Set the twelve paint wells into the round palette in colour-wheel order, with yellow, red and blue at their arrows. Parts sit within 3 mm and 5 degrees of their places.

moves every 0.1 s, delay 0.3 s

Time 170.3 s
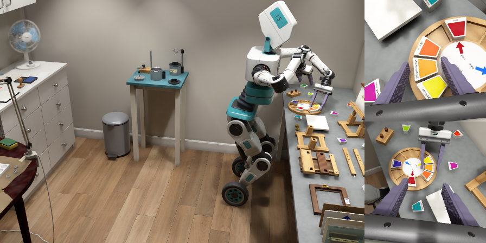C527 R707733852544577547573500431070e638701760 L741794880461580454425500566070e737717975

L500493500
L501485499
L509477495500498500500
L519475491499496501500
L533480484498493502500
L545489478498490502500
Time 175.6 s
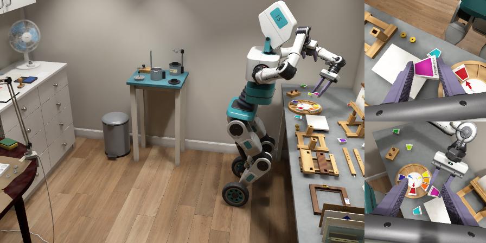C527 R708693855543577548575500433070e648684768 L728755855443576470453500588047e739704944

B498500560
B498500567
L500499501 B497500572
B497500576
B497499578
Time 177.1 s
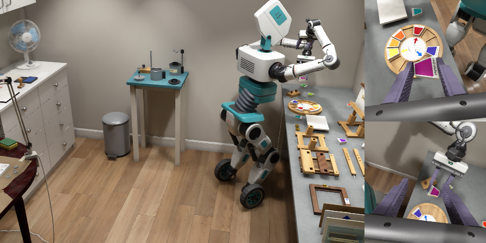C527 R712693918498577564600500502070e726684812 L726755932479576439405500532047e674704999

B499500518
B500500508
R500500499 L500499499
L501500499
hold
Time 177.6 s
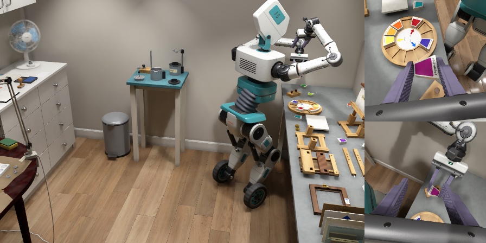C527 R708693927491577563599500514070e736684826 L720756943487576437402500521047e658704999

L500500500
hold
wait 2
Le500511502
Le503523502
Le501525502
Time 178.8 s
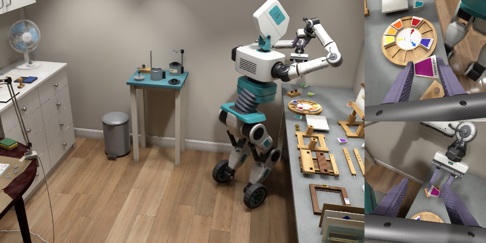C527 R708693927491577563599500514070e736684826 L721756943487576437402500521047e659713999

hold
L498505490500496500500
L496512477500490501500
L493520463500484502500
L491525452500480503500e491517506
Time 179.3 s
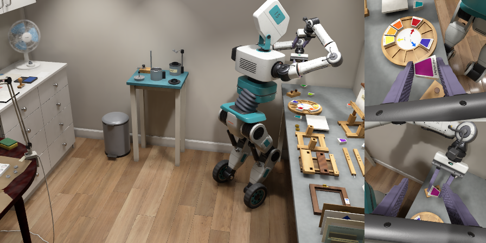C527 R708693927491577563599500514070e736684826 L721756942487576437402500520047e660719999

L489526446500479504500
L488524444499480504500
L488522443499483503500
L487521443499487503500
L487522444498490504500
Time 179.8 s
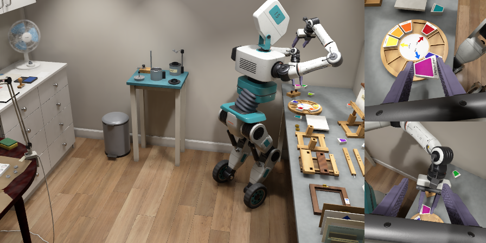C527 R708693927491577563599500514070e736684826 L716768918504577436401494487047e657726999

L487524447498494503500
L490526463499497502500
L495525480
L499515493
L500505499
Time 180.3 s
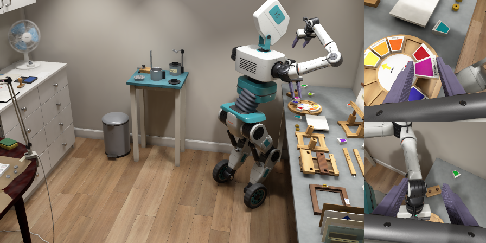C527 R708693927491577563599500514070e736684826 L709780889511576436406488469047e665729999

hold
hold
L501508500
L501515500
L500515499
L500510500
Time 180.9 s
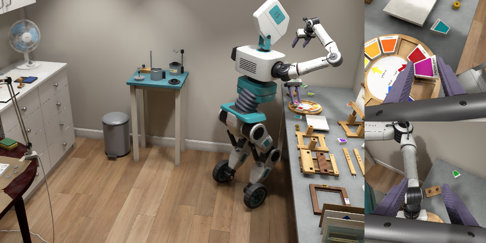C527 R708693927491577563599500514070e736684826 L708786886512576436406488468047e667733997

L502505501
L504502502
L503502501502500497500
L500503500503500494500
L500504500503500492500
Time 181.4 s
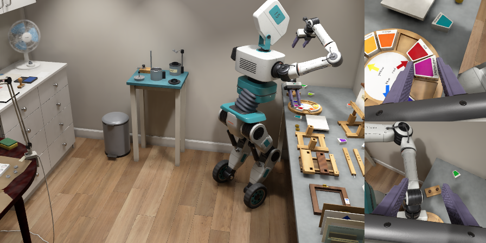C527 R708693927491577563599500514070e736684826 L709792886512576436406488468047e667736996

L499503500502500493500
L500501500501500496500e501495501
hold
hold
hold
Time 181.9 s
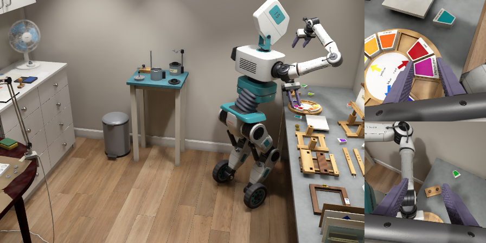C527 R708693927491577563599500514070e736684826 L709793886520577439405499468047e667735996

L500500500500500500523
hold
hold
hold
hold
hold
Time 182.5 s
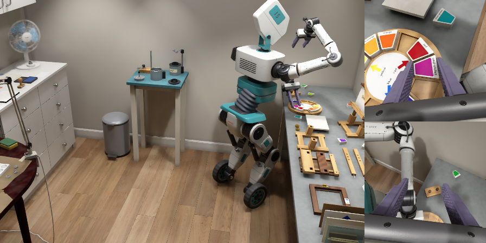C527 R708693927491577563599500514070e736684826 L709793886520577439405499468057e667734996

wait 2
L500494500
L501487502
L508480511
L516478523500499500500
L526482537500497500500
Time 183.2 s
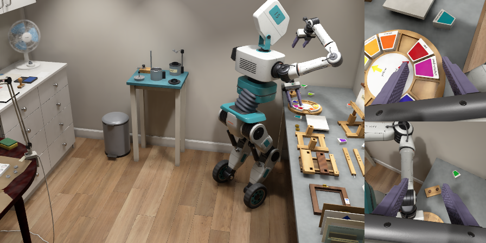C527 R708693927491577563599500514070e736684826 L709792886520577439405500468070e667733997

L532488546500496500500
L536493551499494500500
L537496552499492499500
L537499552500489499500
L537500552500486499500
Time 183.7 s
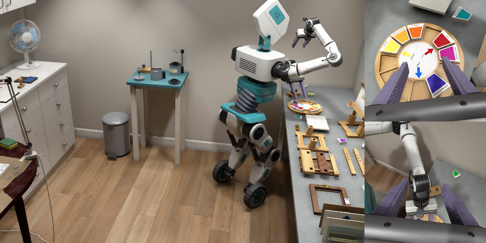C527 R708693927491577563599500514070e736684826 L721782904523577440407500463070e662728999

L538501552499484499500
L539502553499482499500
L538505553499481499500
L536509550499481499500e497498503
L528514539500485499500e498501501
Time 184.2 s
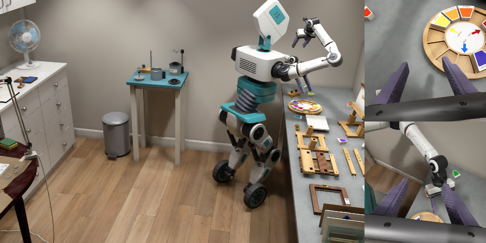C527 R708693927491577563599500514070e736684826 L742782932538575446419500442070e655729999

L518515525500489499500
L508510511
L503503504
L501500500
hold
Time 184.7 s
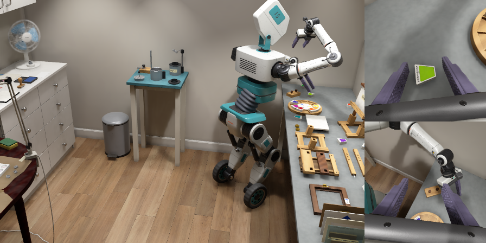C527 R708693927491577563599500514070e736684826 L757788953552574457437499422070e653731999

hold
hold
L500507500
L500514499
L500519499
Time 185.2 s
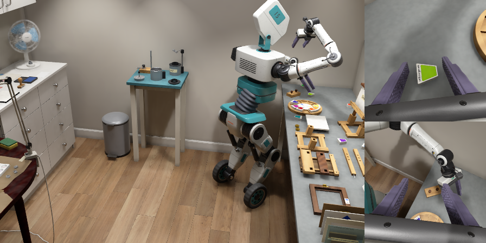C527 R708693927491577563599500514070e736684826 L757788953552574458437500422070e653731999

L500518500500500500460
L500512500500500500460
L500506500500500500460
hold
L500500500500500500460
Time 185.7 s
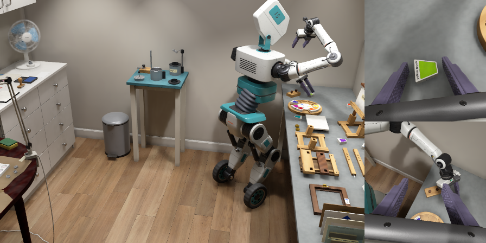C527 R708693927491577563599500514070e736684826 L757796953552574458437500422070e653735999

L500500500500500500490
L500500500500500500490
L500500500500500500490
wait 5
L500489498500501500500
L499478493501503500500
L496470478501510499500
L493469461501518498500
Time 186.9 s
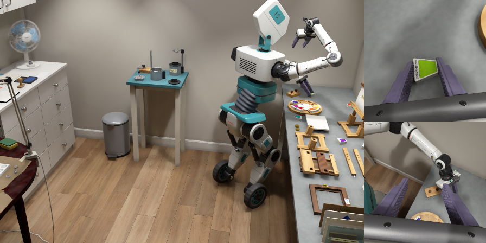C527 R708693927491577563599500514070e736684826 L757797953552574458437500422047e653735999

L491476450502522498500
L489486444502523497500
L490494442502522496500
L490498442502519496500
L491501443501513497500
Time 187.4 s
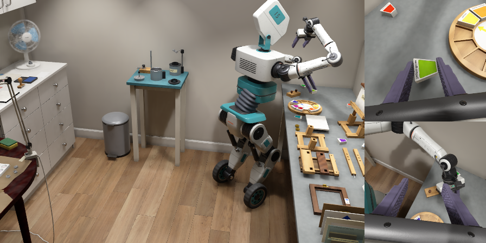C527 R708693927491577563599500514070e736684826 L754783935541574447418504442047e659730999

L491505446501508497500
L494509458501505497500
L496510473
L498507487
hold
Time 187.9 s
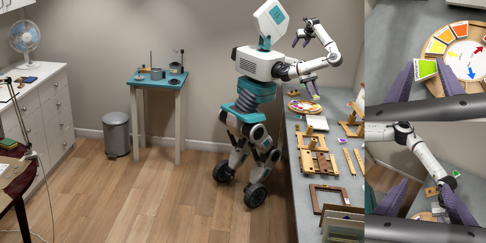C527 R708693927491577563599500514070e736684826 L748783904530574440406511467047e669732994

hold
hold
L500508500
L500515500
L500515500
L500510500
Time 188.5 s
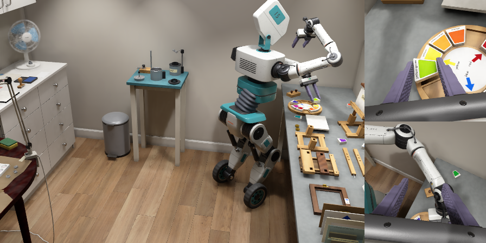C527 R708693927491577563599500514070e736684826 L748786899530573439406512467047e671733990

L498506500
L496503499
L498502500500501503500
L500502500498501506500
L501503500497500507500
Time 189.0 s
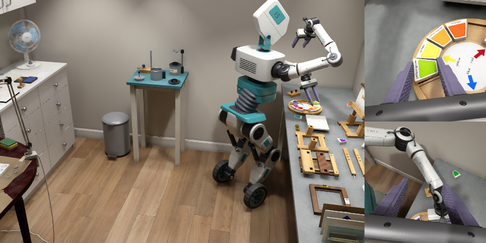C527 R708693927491577563599500514070e736684826 L747792899530573439406512467047e671736990

L501503501497499507500
L501501500
L501500500500500501500
hold
hold
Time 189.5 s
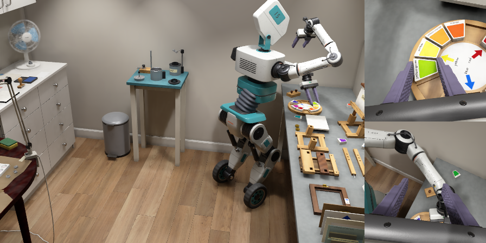C527 R708693927491577563599500514070e736684826 L747793899523574437405501468047e672738987

L500500500500500500523
hold
hold
hold
hold
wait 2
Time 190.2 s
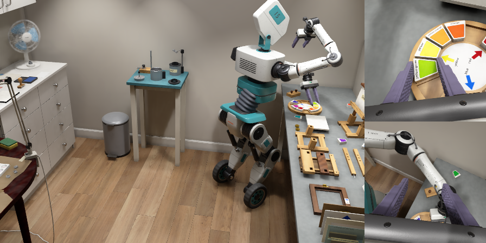C527 R708693927491577563599500514070e736684826 L747793899522574436405500468048e672738986

hold
L500494500
L498487500
L488481497497500499500
L475478494494499498500
L460481491492498497500
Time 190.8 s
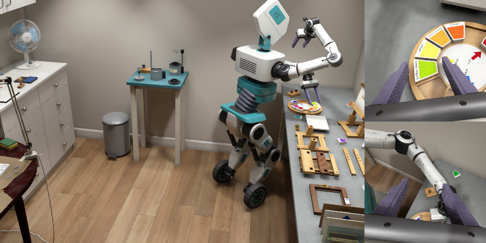C527 R708693927491577563599500514070e736684826 L747792899522574437405500468070e672738986

L450485488489498496500e472505536
L445487486487498496500
L444485486487498496500
L444484487488499496500
L447482487488499496500
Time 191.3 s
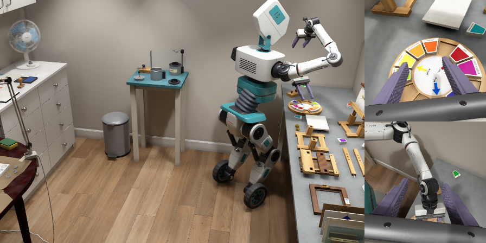C527 R708693927491577564599500514070e736684826 L728782895528563428407501464070e663737999

L457485489490499497500
L469489492493499497500
L484494495496500499500
hold
hold
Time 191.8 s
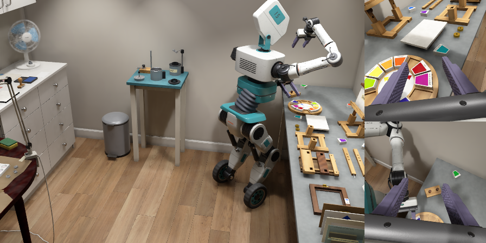C527 R708693927491577563599500514070e736684826 L702773889535545418408500461070e646746999

hold
R503509507
R508519515
R515531525500501500500
R519540532500503500500
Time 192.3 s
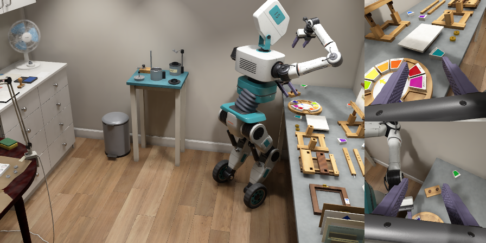C527 R708693927491577564599500514070e736684826 L699772888535543417408500461070e644748999

R521544536500504500500
R522544536500505500500
R523544536501507500500e508510520
R523543537501508499500e507508522
R524542538501510499500e506508527
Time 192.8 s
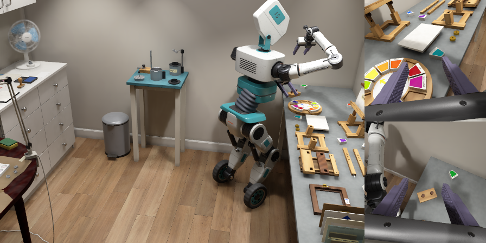C527 R717713943493577563600501510070e741689833 L699772888535543417408500461070e644748999

R525541539500512500500e505507531
R526539540501515500500
R527538541501517499500
R528537542501519499500
R529535542501520500500
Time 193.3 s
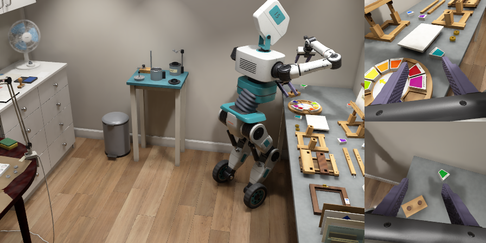C527 R730736964505577563600501492070e745694847 L699773888535543417408500461070e644749999

R530534542501522500500
R530535541500523499500
R527539538500522499500
R524543534501520499500
R519549526501517499500e482525540
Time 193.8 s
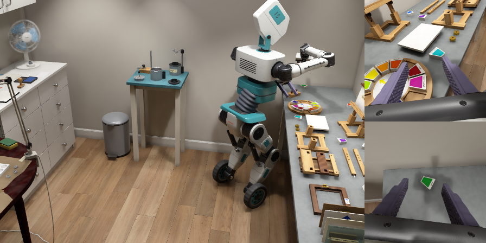C527 R746757986527577557590500457070e744700871 L699772888535543417408500461070e644748999

R514552518501512499500
R508544509501507499500
R504533503501504499500
R502517501
hold
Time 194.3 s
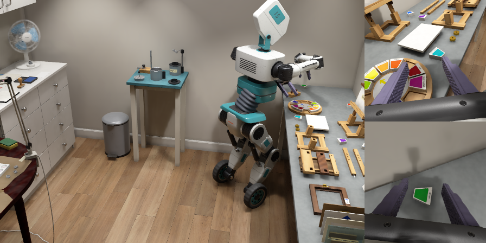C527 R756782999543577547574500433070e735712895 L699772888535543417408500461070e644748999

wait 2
R500500500
R500501500
R500508500
R500515500500501501500
R499518500
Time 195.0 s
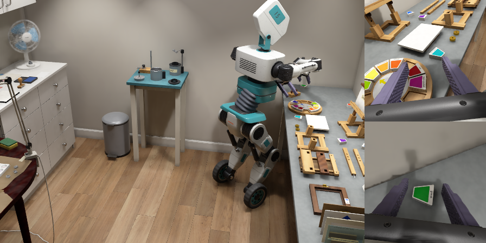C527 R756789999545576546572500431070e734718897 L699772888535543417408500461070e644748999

R499517500500500500460
R500511500500500500460
R500505500500500500460
hold
R500501500500500500460
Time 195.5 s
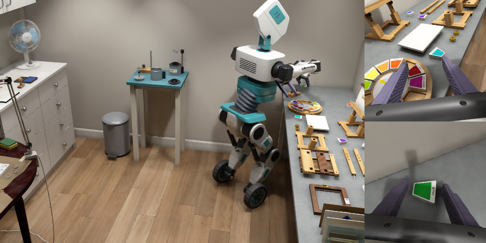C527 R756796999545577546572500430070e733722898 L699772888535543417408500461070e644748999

R500500500500500500490
R500500500500500500490
R500500500500500500490
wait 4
R500490497500497500500
R499480492500493500500
R496474482500484500500
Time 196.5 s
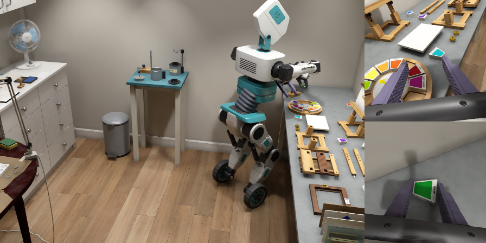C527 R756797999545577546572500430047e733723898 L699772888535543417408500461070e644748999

R493475472500474499500e527477451 Le500500501
R492481466499470499500 L500500500
R491488464499469499500
R491492464499469499500
R491494463499470499500
